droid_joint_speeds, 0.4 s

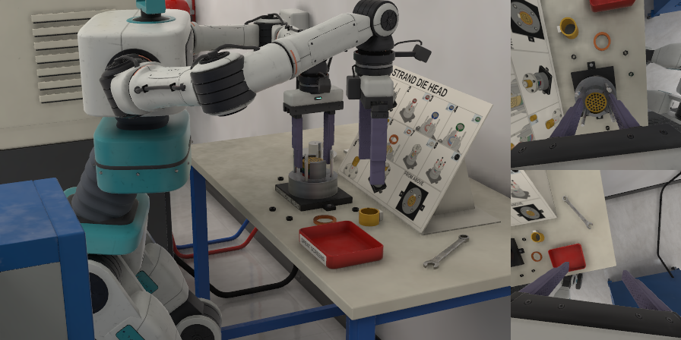R joints 110 57 -93 89 -79 103 -146, 479 -345 224, 0 0 -100, 0 -100 0, 128. L joints 86 30 -85 107 88 -94 8, 413 90 91, 0 0 -100, -94 -35 0, 62. Torso joints 284. Base. Camera 255 -1767 706, 1 95 -32, 100 -2 -2

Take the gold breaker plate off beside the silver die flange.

[0.00, 0.00, 0.00, 0.00, 0.00, 0.00, 0.00, 0.00, 0.00, 0.00, 0.00, 0.00, 0.00, 0.00, 0.00, 0.83, 0.000, 0.000, 0.000, 0.000]
